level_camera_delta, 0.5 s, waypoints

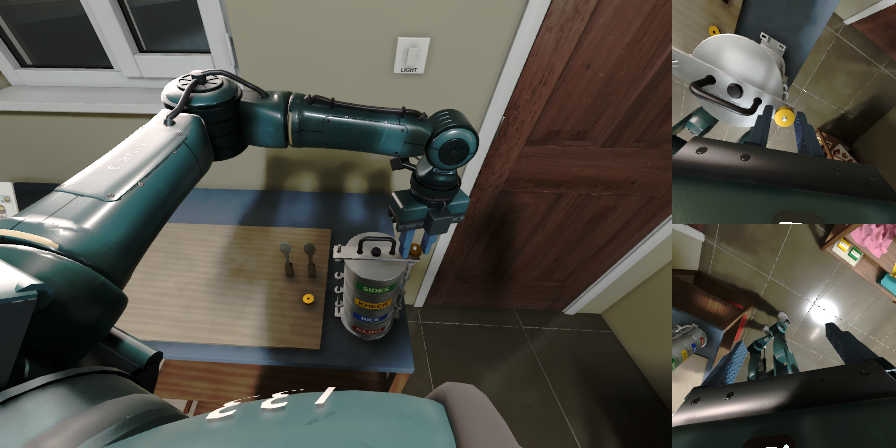R 448 232 0, -1 100 0, 62 1 -78, 110. L 144 364 328, 0 100 0, 98 0 22, 31. Base. Head 23 43. Camera 610, 0 68 73, 100 0 0

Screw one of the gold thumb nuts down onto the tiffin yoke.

R500499500 L501499500500385500500 B500500500 E499500
